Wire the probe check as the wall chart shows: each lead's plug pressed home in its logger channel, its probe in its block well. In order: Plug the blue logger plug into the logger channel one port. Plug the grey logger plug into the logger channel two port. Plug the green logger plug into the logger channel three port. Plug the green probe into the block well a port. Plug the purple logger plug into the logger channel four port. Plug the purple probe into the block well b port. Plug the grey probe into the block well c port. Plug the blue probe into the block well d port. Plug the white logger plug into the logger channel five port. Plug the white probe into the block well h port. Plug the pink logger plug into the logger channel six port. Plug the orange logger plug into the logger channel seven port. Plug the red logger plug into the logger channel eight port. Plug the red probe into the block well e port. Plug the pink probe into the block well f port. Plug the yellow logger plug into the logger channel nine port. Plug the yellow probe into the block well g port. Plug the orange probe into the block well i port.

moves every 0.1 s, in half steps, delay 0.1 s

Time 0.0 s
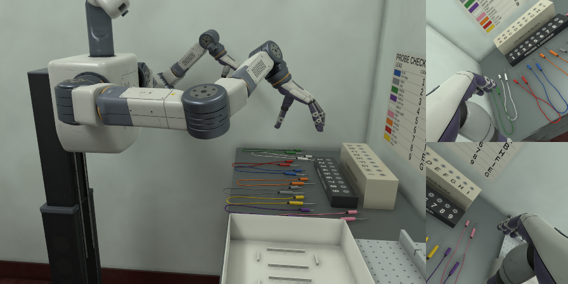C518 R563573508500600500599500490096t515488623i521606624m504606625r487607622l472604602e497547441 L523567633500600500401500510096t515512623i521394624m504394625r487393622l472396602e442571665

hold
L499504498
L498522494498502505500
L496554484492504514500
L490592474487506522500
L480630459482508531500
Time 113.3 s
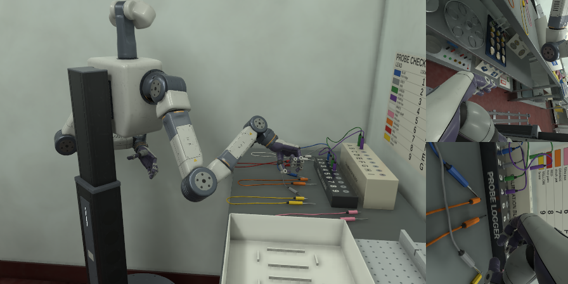C518 R575634558529578445590498544011t518529606i518566608m506543574r490540566l479539559e490625516 L426646612476504403413454520096t515512623i521394624m504394625r487393622l472396602e341628632

R492522497
R499512498
hold
hold
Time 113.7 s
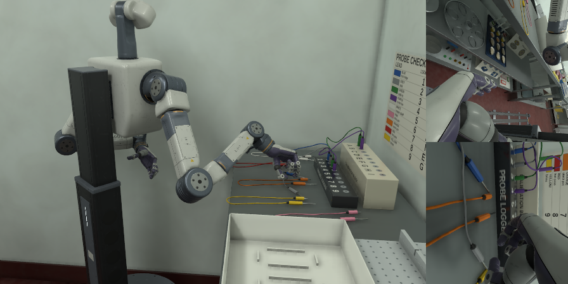C518 R573638557529577443589500546011t518529606i518566608m506543574r490540566l479539559e486625514 L426646612476504403413454520096t515512623i521394624m504394625r487393622l472396602e341628632

R500500500
R500502500
R504512494
R508524486498502501500
R511532479498504501500
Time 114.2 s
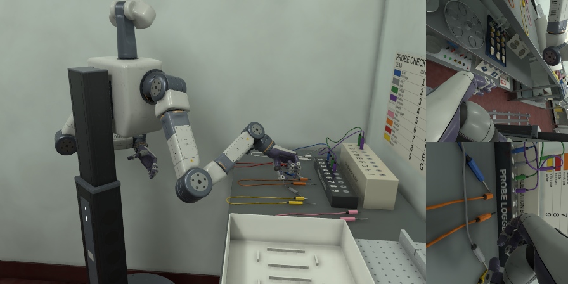C518 R574639556529577443589500545011t518529606i518566608m506543574r490540566l479539559e486625514 L426646612476503403413454520096t515512623i521394624m504394625r487393622l472396602e341628632

R510534481e490498491
R506532487
R502530495
R500528500
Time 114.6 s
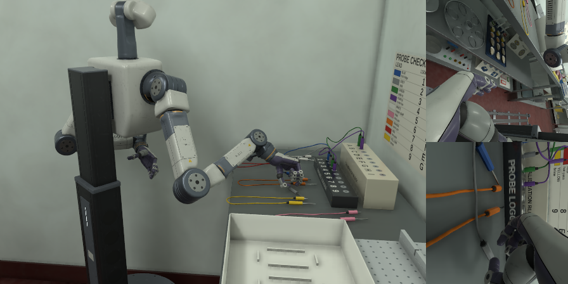C518 R575645553528576442590501544011t518529606i518566608m506543574r490540566l479539559e484625513 L426646612476504403413454520096t515512623i521394624m504394625r487393622l472396602e341628632

R500524500
R500518500
R500514500
hold
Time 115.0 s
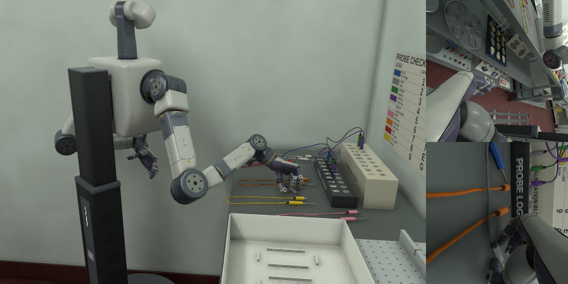C518 R575649553528576442590500544011t518529606i518566608m506543574r490540566l479539559e482626513 L426646612476504403413454520096t515512623i521394624m504394625r487393622l472396602e341628632

hold
hold
R500504500t500504500i500495500
R500500500
hold
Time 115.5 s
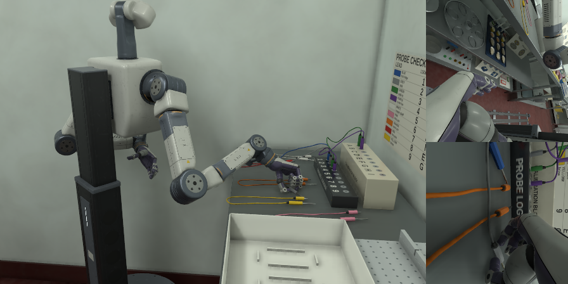C518 R575650553528576442590500544009t517530606i518564608m506543574r490540566l479539559e482626513 L426646612476504403413454520096t515512623i521394624m504394625r487393622l472396602e341628632

Rt500502500i500495500
Ri501495500
Rt500502500
Rt500503500
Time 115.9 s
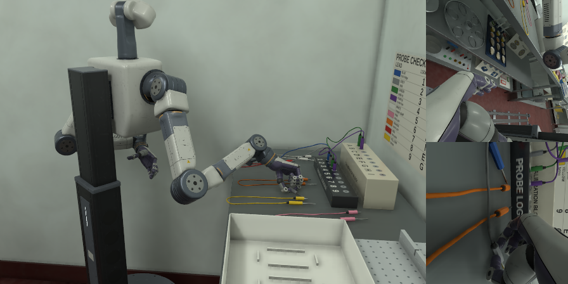C518 R575649553528576442590500544003t517533606i518559608m506543574r490540566l479539559e482626513 L426646612476504403413454520096t515512623i521394624m504394625r487393622l472396602e341628632

Rt501502498i501496498
Rt502510494i502489494m500500497r500500497l500500498
Rt502516490i503483489l501500497
Rt501514493i502486492m500500497r500500497
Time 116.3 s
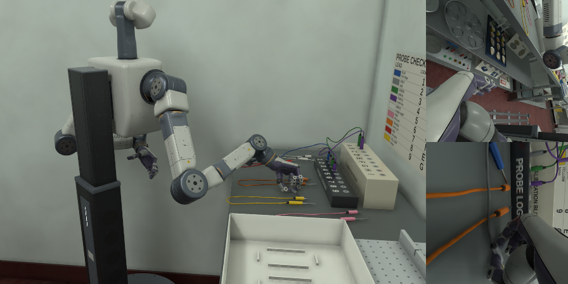C518 R575649553528576442590500544002t518534606i519558607m506543572r490540565l478539558e482626513 L426646612476504403413454520096t515512623i521394624m504394625r487393622l472396602e341628632

Rt501514492i502486491m500500497r500500497l501501497
Rt502516490i502484489m500500497r500500497
Rt502518489i502483488m500500497l501501498
Rm500500497r500501497l500500498
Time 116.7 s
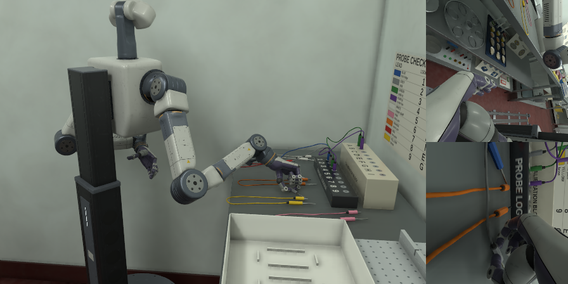C518 R575649553528576442590500544001t518534606i520558608m506543569r490540561l479540555e482626513 L426646612476504403413454520096t515512623i521394624m504394625r487393622l472396602e341628632

Rt503520488i503481487m500500497l500500498
Rt503518489i504482489m500500497r500501497l500500498
Rt503520487i504481487m500500497l500501498
Rm500501498r500501498
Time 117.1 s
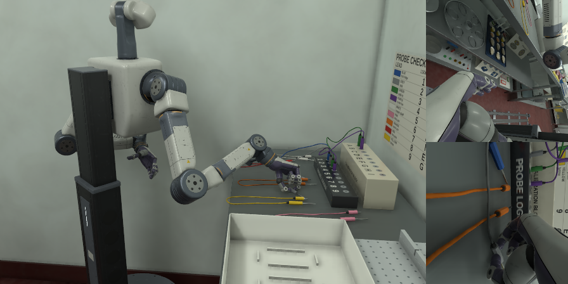C518 R575649553528576442590500544002t518534606i518558608m506543565r490541558l479540553e482626513 L426646612476504403413454520096t515512623i521394624m504394625r487393622l472396602e341628632

hold
Rm500501499r500501499l500501499
hold
hold
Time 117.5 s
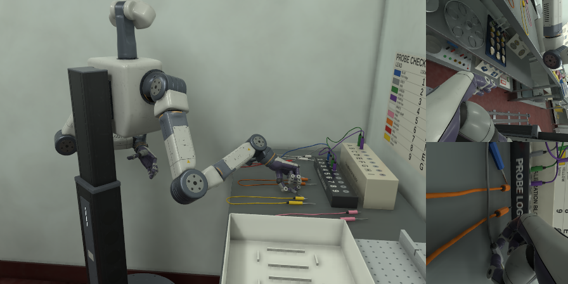C518 R575649553528576442590500544002t518534606i519558608m506545563r490542556l478542551e482626513 L426646612476504403413454520096t515512623i521394624m504394625r487393622l472396602e341628632

R500498500
R500492500
R501476502502502499500t502520488i504481487r499501499
R500458506t502515491i503485490m500501499
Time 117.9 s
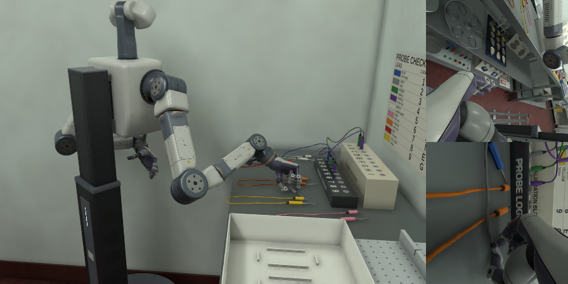C518 R575649553528576442590501544002t518535606i519558608m506545563r490542556l478542551e483626513 L426646612476504403413454520096t515512623i521394624m504394625r487393622l472396602e341628632

R502444523509508494500t501511494i502489494l500501499
R508436542516514492500t501509495i502490495r500501499
R518436568527522487500t500509495
R529438590537530484500l501499500
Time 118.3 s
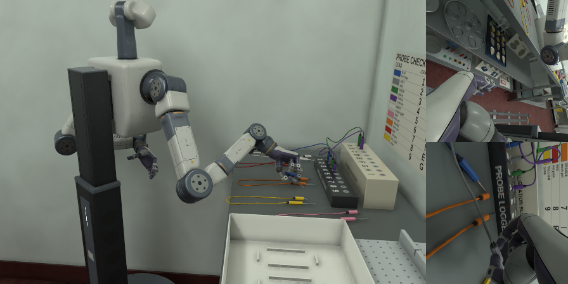C518 R576638558527580446592494538003t518534606i519558608m506546562r490543555l478543550e486627517 L426646612476504403413454520096t515512623i521394624m504394625r487393622l472396602e341628632

R533444605544534481500
R536448613548536479500t501510495m500500501r500500501l501499501e550526629
R538448614550536480500t501512494i502488493
R539448609550534480500t501514492i502486491
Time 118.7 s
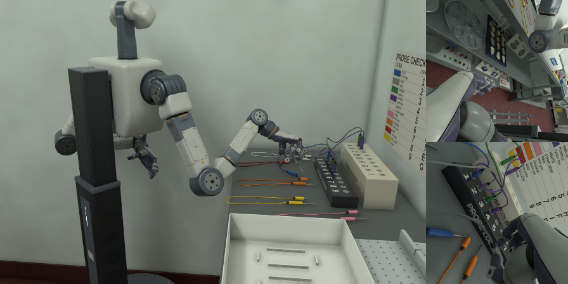C518 R582628579528590465596475512003t518534606i519558608m506546562r490543556l478542550e496633538 L426646612476504403413454520096t515512623i521394624m504394625r487393622l472396602e341628632

R542440591549532483500t502516491i503484490
R549432569547530484500t502518489i503483488
R557418536544526487500t502520488i502481487
R565408507542522488500t503520487i504481486
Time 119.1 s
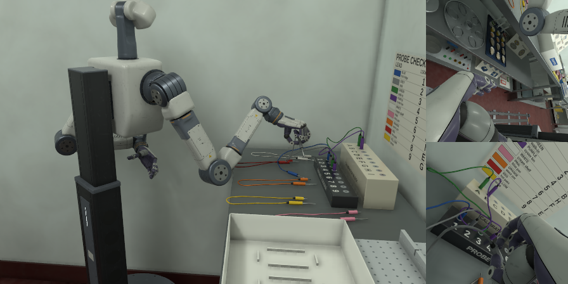C518 R591616597533594489592466482003t518534606i519557608m506546563r490543556l478542551e503633562 L426646612476503403413454520096t515512623i521394624m504394625r487393622l472396602e341628632

R572402480541520488500t502518489i503483488e561454541
R577404468541520488500t502514492i503487491m500500499r500500499l500501499
R587416459545522489500t501510495i502491494
R597434456549522489500i502490494
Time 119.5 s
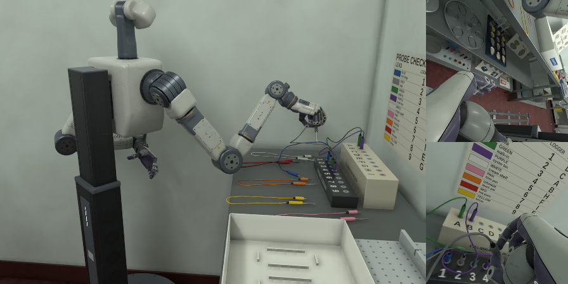C518 R605598594539592510586468460003t518534607i518557608m506546562r490543556l478542550e514624572 L426646612476504403413454520096t515512623i521394624m504394625r487393622l472396602e341628632

R608452451556522489500t502512493i503488492
R615464448560522489500t502514492i503486491l500499501
R613478449560522489500t502517490i503485489m500500501
R607490454557520491500t502519489i504483488
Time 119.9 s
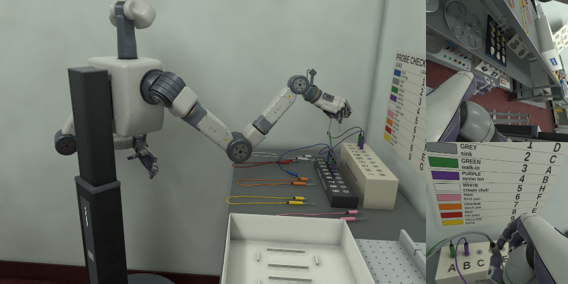C518 R626588586547581536577483439003t518534607i518557608m506546562r490543555l478542550e524614577 L426646612476503403413454520096t515512623i521394624m504394625r487393622l472396602e341628632

R589510463546516493500t502520487i504481486
R567532474534510493500l501500500
R542552488519506495500
R522562496
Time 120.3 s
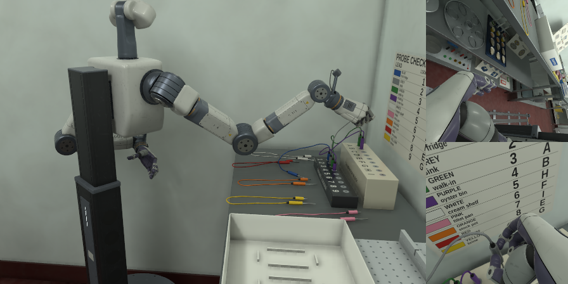C518 R642590581554566553571499429003t518534607i518557608m506546563r490543555l478542551e530607578 L426646612476503403413454520096t515512623i521394624m504394625r487393622l472396602e341628632

R510558503502502499500i504481487
R503542503t502516491i503485490m500500499
R501524502t501511494i502489493l500501499
Rt501509495i502490494
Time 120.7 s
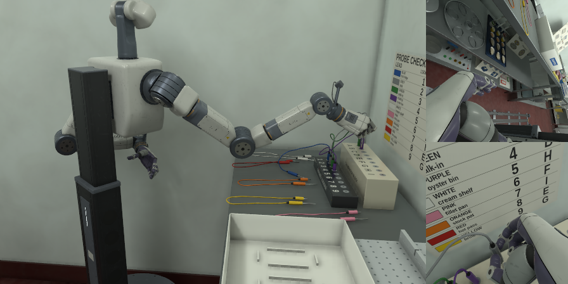C518 R644600581555564554570500429003t518534607i519557608m506546562r490543555l478542551e528610578 L426646612476503403413454520096t515512623i521394624m504394625r487393622l472396602e341628632

hold
Rt501510495l500499501
hold
hold
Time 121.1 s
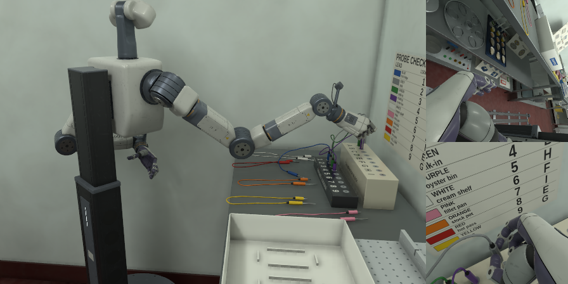C518 R644600581555564553570500428002t518534606i520557608m506546562r490543555l478542550e528610578 L426646612476504403413454520096t515512623i521394624m504394625r487393622l472396602e341628632

hold
hold
hold
hold
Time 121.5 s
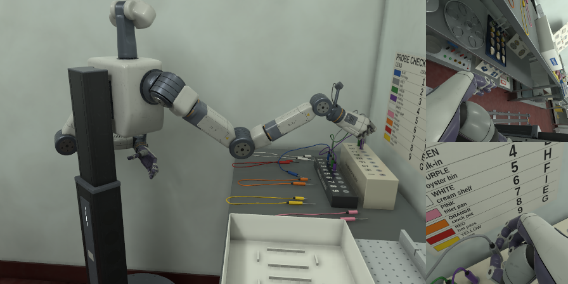C518 R644600581555564553570500428002t518534606i520557608m506546562r490543555l477542551e528610578 L426646612476504403413454520096t515512623i521394624m504394625r487393622l472396602e341628632

hold
hold
hold
R505504507
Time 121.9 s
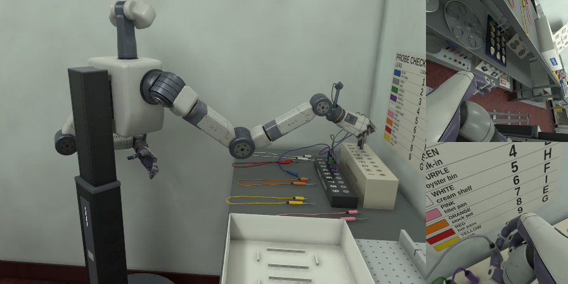C518 R644600581555564553570500428002t518534606i520557608m506546562r490543555l477542551e528610578 L426646612476504403413454520096t515512623i521394624m504394625r487393622l472396602e341628632

R511508513502500499500
R521514526504500500500
R528516532
R527514530504500500500
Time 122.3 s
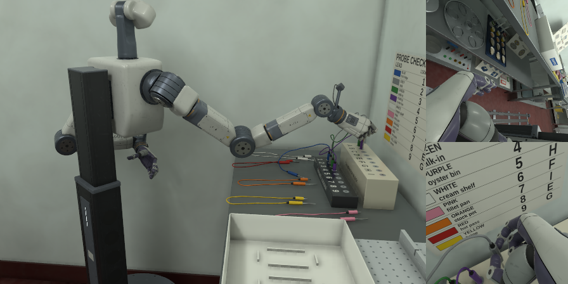C518 R647602584555564554570501428002t518534606i520557608m506546562r490543555l477542551e528609579 L426646612476504403413454520096t515512623i521394624m504394625r487393622l472396602e341628632

R519512521
R508510510
R503512503
R500514500
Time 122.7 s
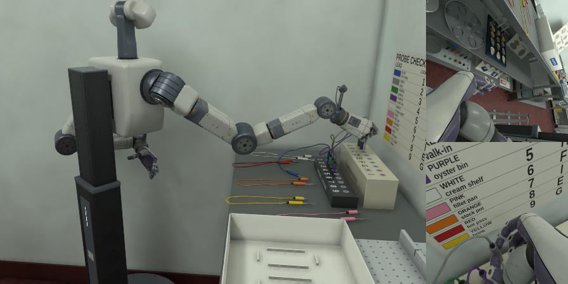C518 R650604588555563555570502428002t518534606i520557608m506546562r490543555l477542551e530607580 L426646612476503403413454520096t515512623i521394624m504394625r487393622l472396602e341628632

R500514500
R500512500502500499500
R500510500
hold
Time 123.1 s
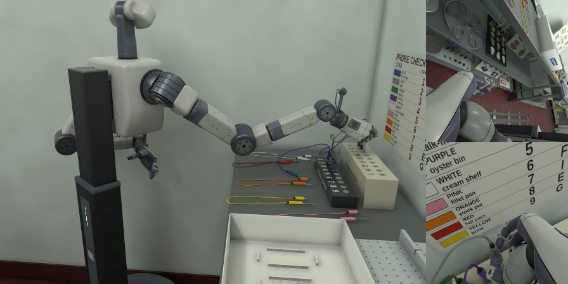C518 R650607588555562556570503429002t518534606i520557608m506546562r490543555l477542551e529607580 L426646612476504403413454520096t515512623i521394624m504394625r487393622l472396602e341628632

hold
R500500500
hold
hold
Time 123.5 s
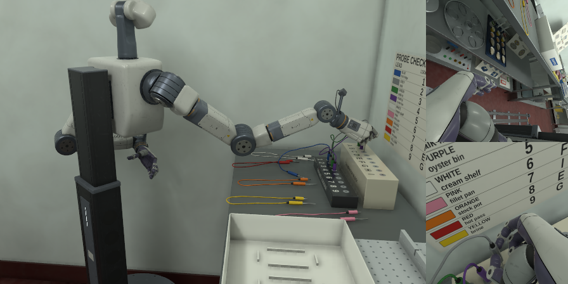C518 R650608588555562556570503429002t518534606i520557608m506546562r490543555l477542551e529608580 L426646612476504403413454520096t515512623i521394624m504394625r487393622l472396602e341628632

hold
R500510500
R500522500499502503500
R500530500497502503500
R500530500495500504500t502509496m500500501l501500500
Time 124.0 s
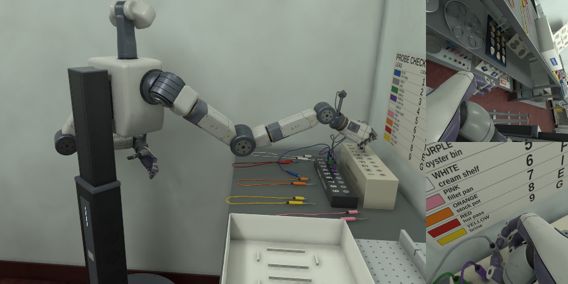C518 R650610588555563555569503428002t518534606i520557608m506546562r490543555l477542551e528608580 L426646612476504403413454520096t515512623i521394624m504394625r487393622l472396602e341628632

R500530500494500507500
R500536500493500509500t502512494i501489493
R501536502494500507500t502514493i501487492
R501538502496498506500t501516491i501485490
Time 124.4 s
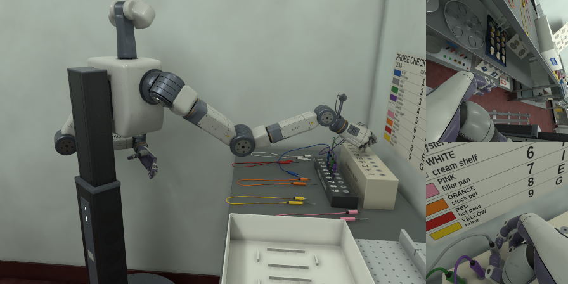C518 R650614588553567553569502428002t520534606i522557608m506546563r490543555l478542551e528608580 L426646612476504403413454520096t515512623i521394624m504394625r487393622l472396602e341627632

R501538502t501518490i500484489
R503534501t501520488i503482488
Rt500521487e497506493
Rt500521487
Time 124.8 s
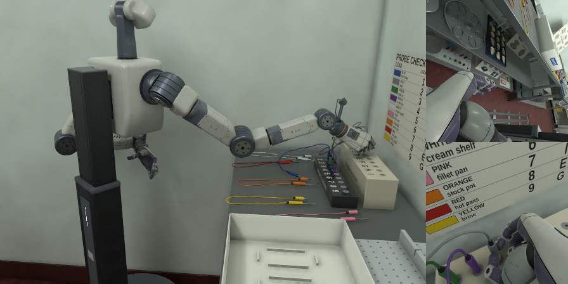C518 R650618588551568552570502428003t521534607i519557607m506546563r490543555l478542551e528609579 L426646612476504403413454520096t515512623i521394624m504394625r487393622l472396602e341628632

hold
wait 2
R501510502
R501512502
R501516502
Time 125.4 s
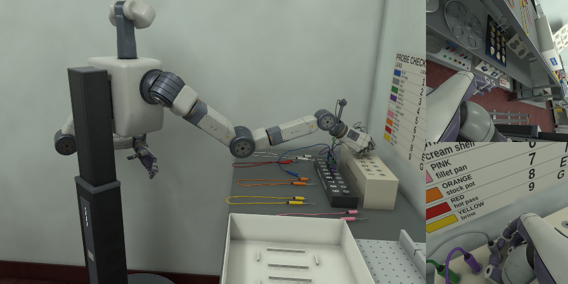C518 R650619588551568552570502428003t521534607i519557607m506546563r490543555l478542551e528609578 L426646612476504403413454520096t515512623i521394624m504394625r487393622l472396602e341627632

hold
hold
hold
R501504502t499511494i502490494
R501500502t500501500i500499500
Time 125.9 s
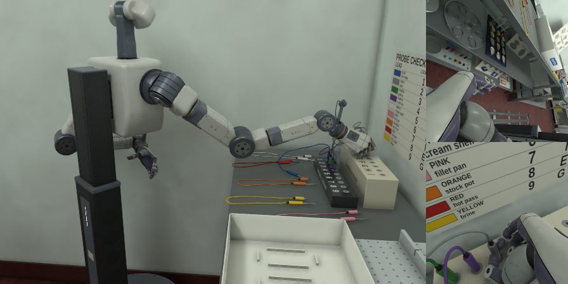C518 R650620588551568552570502428003t521534607i519557607m506546563r490543555l478542551e528610578 L426646612476504403413454520096t515512623i521394624m504394625r487393622l472396602e341627632

R501498502t500498500i500502500
Rt500495500i499504500
Rt499493500i499508500m500499503r500499502l500499501
Rt498495500i499507500m500499506r500498506l501498505
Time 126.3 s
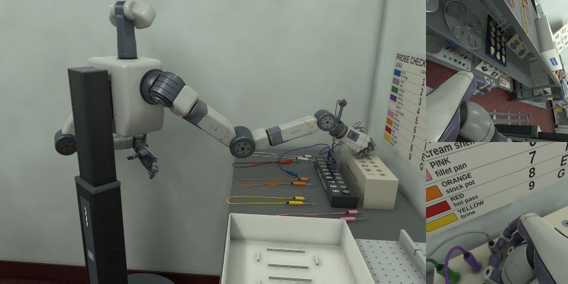C518 R650619588551569552570503428006t521532607i518559608m506546563r490543555l478542551e528609578 L426646612476504403413454520096t515512623i521394624m504394625r487393622l472396602e341627632

Rt497499500r500499504l500499504
Rm500500506r500499507l501498504
Rm500499505r500499505l501499504
R497496499m500499505l501499504
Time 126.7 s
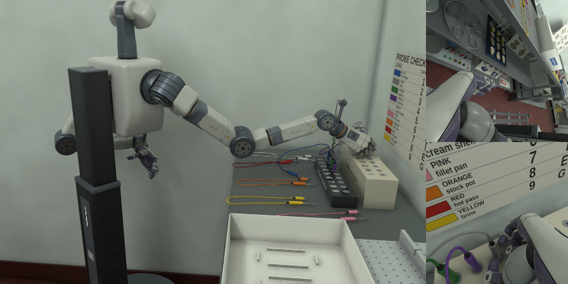C518 R650619588551569552570503428012t518528607i517566608m506544569r490542561l478540555e528609578 L426646612476504403413454520096t515512623i521394624m504394625r487393622l472396602e341627632

R493488494r500500502
R483478489498500501500r500500502
R472466483494498500500l500500501
R459466484485492500500
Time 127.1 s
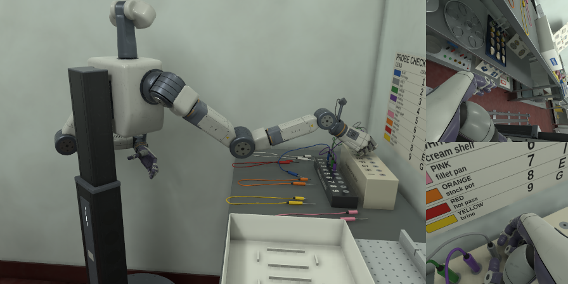C518 R649617587551569552570503428012t518528607i517566608m506543574r490541565l479539559e527610578 L426646612476503403413454520096t515512623i521394624m504394625r487393622l472396602e341627632

R447474491473486498500
R436490501460480496500
R430506512449474496500
R426518520444468498500
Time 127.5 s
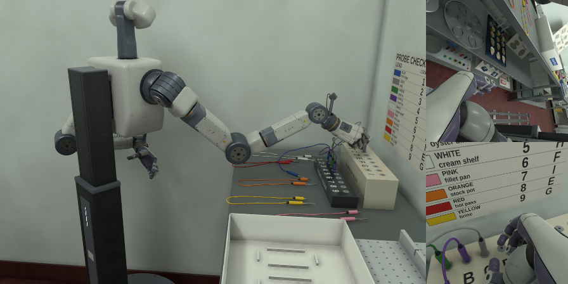C518 R639612584548576544575490434012t518528607i517566608m506543574r490541566l479539560e523616576 L426646612476504403413454520096t515512623i521394624m504394625r487393622l472396602e341627632

R425524523442466499500
R425524523440466500500
R427526522441464502500
R427526522441462504500
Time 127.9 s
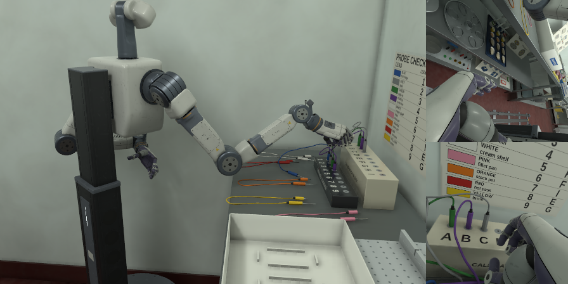C518 R625617587543588522586468459012t518528607i517566608m506543574r490541566l479539560e514625568 L426646612476504403413454520096t515512623i521394624m504394625r487393622l472396602e341627632

R427526522443462503500
R427524522444462505500e475516437
R427524522445460507500
R429524521445460509500
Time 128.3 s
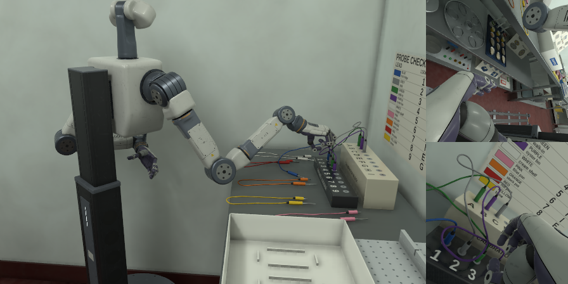C518 R610621590539592497592461496012t518528607i517566608m506543574r490541566l479539560e507630558 L426646612476504403413454520096t515512623i521394624m504394625r487393622l472396602e341628632

R431526521445460509500
R429528521446458510500
R428526520446456510500
R432528518451458511500
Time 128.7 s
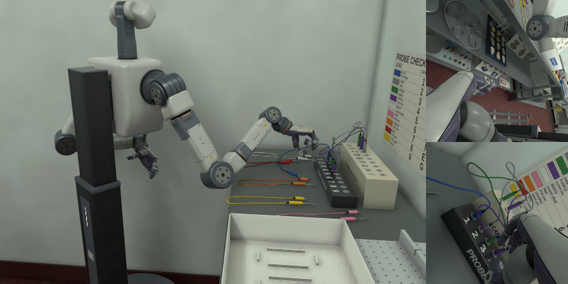C518 R597626593539588473589470533012t518528607i517566608m506543574r490541566l479539560e505630547 L426646612476504403413454520096t515512623i521394624m504394625r487393622l472396602e341628632

R436532517453460512500
R446536515461466511500
R457538510469474510500
R472536506481484505500
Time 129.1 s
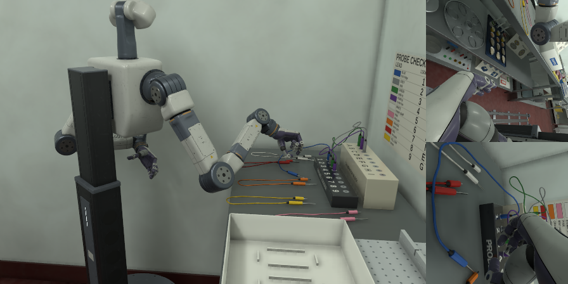C518 R584632596543580458578491562012t518528607i517566608m506543574r490541566l479539560e504629538 L426646612476504403413454520096t515512623i521394624m504394625r487393622l472396602e341628632

R486532503489492504500
R494522502496496501500
hold
hold
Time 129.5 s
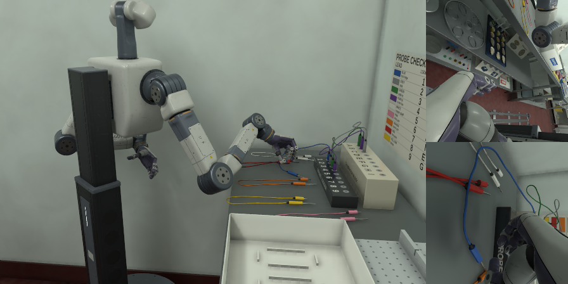C518 R580638597544576453573500569012t518528607i517566608m506543574r490541566l479539560e503629536 L426646612476504403413454520096t515512623i521394624m504394625r487393622l472396602e341628632

hold
R506512493500502500500
R510524487500504500500
R515534483499506503500
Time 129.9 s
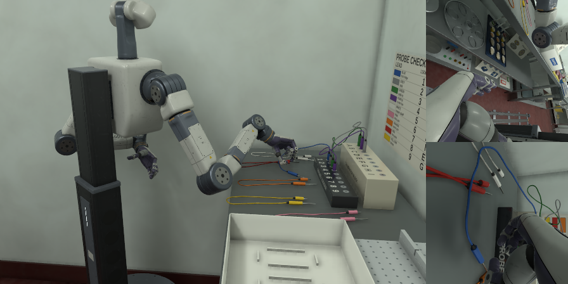C518 R581639596544576453573499568012t518528607i517566608m506543574r490541566l479539560e503629536 L426646612476504403413454520096t515512623i521394624m504394625r487393622l472396602e341628632

R513534484
R509534490500504500500
R502532495
R500526500500500500500
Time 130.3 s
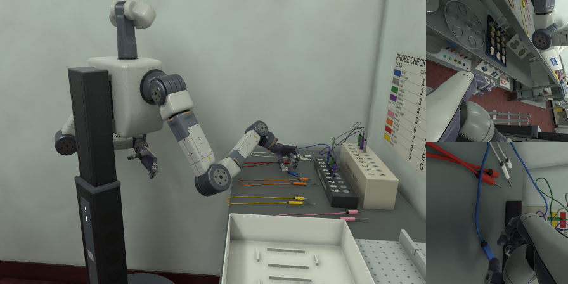C518 R583646594542577452575500566012t518528607i517566608m506543574r490541566l479539560e501629535 L426646612476504403413454520096t515512623i521394624m504394625r487393622l472396602e341628632

R500522500
R501518502
R500516500
hold
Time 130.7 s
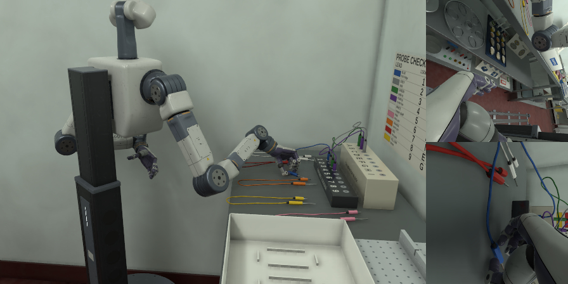C518 R583649594542577452575500566012t517528607i517566608m506543574r490541566l479539560e500630535 L426646612476504403413454520096t515512623i521394624m504394625r487393622l472396602e341628632

hold
R500506500i500499500
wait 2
R500502500t501505500i501495500
R500500500
hold
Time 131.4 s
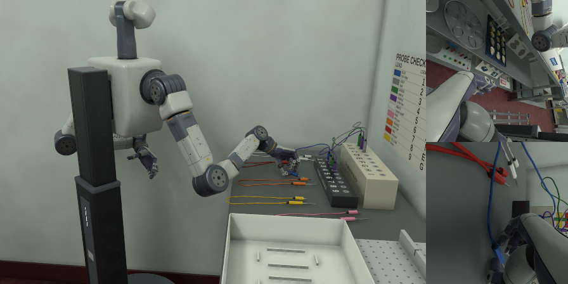C518 R583650594543577452575500566008t517530606i518564607m506543574r490541566l479539560e499630535 L426646612476504403413454520096t515512623i521394624m504394625r487393622l472396602e341628632

R500500500t500502500i500495500
hold
Rt500501500i500496500
Rt500498500i500499500
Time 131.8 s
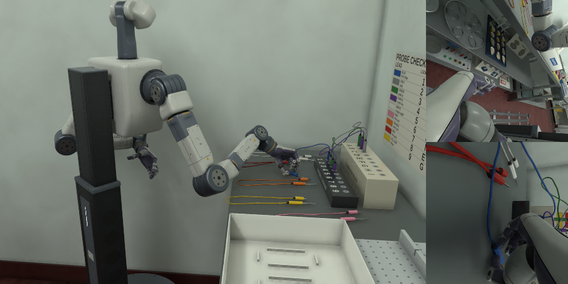C518 R583649594542577452575500566003t517533606i518559608m506543574r490541566l479539560e499630535 L426646612476504403413454520096t515512623i521394624m504394625r487393622l472396602e341628632

Rt501506496i501493496m500500499r500500498l500501499
Rt502514492i503487492m500500497r500500497l501500497
Rt503519489i504483489
Rt502515492i503487492m500500497r500500497l501501497
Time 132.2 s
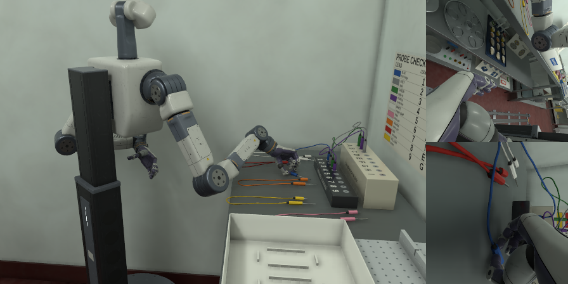C518 R583649594542577452575500566002t518534606i518558607m506543572r490541564l479539558e499630535 L426646612476504403413454520096t515512623i521394624m504394625r487393622l472396602e341628632

Rt501512494i502489494m500500497r500500497l501501497
Rt501509496i502491496m500500497
R500498500m500500497r500500497l500500498
R500492500m500500497l500500498
